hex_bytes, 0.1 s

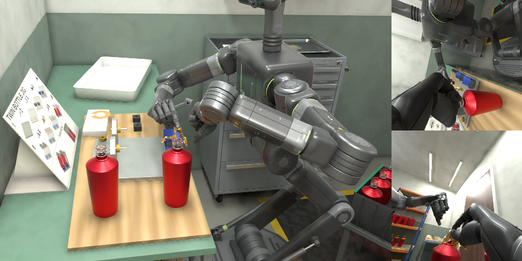R -30 527 1034, 37 26 -89, -19 -92 -34, 0, tips 15 39 124, 16 52 125, 7 44 72, -10 41 64, -21 40 57. L 24 510 929, -46 86 20, -32 5 -95, 0, tips 21 -44 80, 18 -48 125, 6 -43 74, -10 -40 66, -22 -38 60. Base. Camera 762, 2 46 89, 100 -5 0

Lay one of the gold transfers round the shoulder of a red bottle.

7F57EA816800800800FFE800800800800800800800800800800800800800800800800800800800800800FFF800800800800800800800800800800800800800800800800800800
